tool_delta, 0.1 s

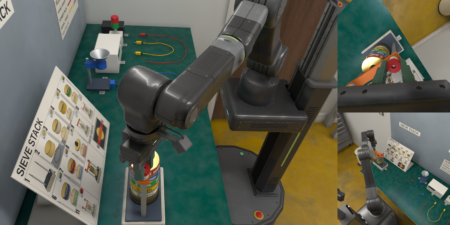R -22 537 389, 0 100 0, -47 0 -88, 28. Base. Camera 1602, 4 68 73, 100 -6 0

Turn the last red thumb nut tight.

R500500500500500556472 B500500500
